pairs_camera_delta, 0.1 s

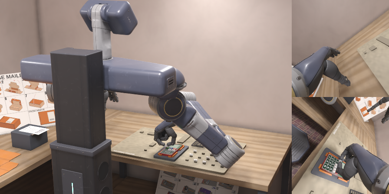R 87 209 1871, 17 94 29, -85 -1 53, 2, tips 17 34 106, 18 58 108, 7 44 70, -10 41 62, -21 40 56. L -166 41 2036, 13 86 49, -43 49 -76, 96, tips 15 12 123, 21 -106 124, 4 -106 125, -13 -107 122, -28 -104 102. Base. Camera 760, -2 -96 -28

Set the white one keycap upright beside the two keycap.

R: position x=-1 y=+5 z=+0 grip=-2 thumb thumb_x=+0 thumb_y=+1 thumb_z=-1 index index_x=+0 index_y=-1 index_z=-1 middle middle_x=+0 middle_y=+0 middle_z=+0 ring ring_x=+0 ring_y=+0 ring_z=+0 little little_x=+0 little_y=+0 little_z=+0 | L: position x=+0 y=+0 z=+0 | base forward=+0 left=+0 turn_left=+0.0
